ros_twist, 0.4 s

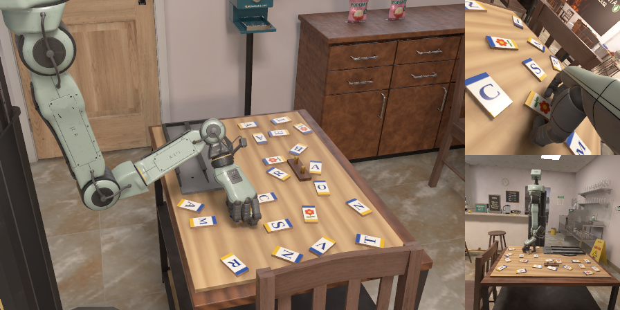R 525 66 13, 1 -2 -100, 54 -84 2, 31, tips 21 22 130, 21 91 131, 8 53 89, -13 48 80. Base. Camera 470 -1107 944, 2 85 -52, 100 -1 1

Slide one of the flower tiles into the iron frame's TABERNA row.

twist: {linear: {x: 0.000, y: 0.000, z: 0.000}, angular: {x: 0.00, y: 0.00, z: 0.00}}
gripper: {position: 0.023}
thumb: {thumb_x: 0.000, thumb_y: 0.015, thumb_z: -0.007}
index: {index_x: 0.003, index_y: -0.013, index_z: -0.005}
middle: {middle_x: 0.000, middle_y: 0.000, middle_z: 0.000}
ring: {ring_x: 0.000, ring_y: 0.000, ring_z: 0.000}
cmd_vel: {linear: {x: 0.000, y: 0.000}, angular: {z: -0.002}}
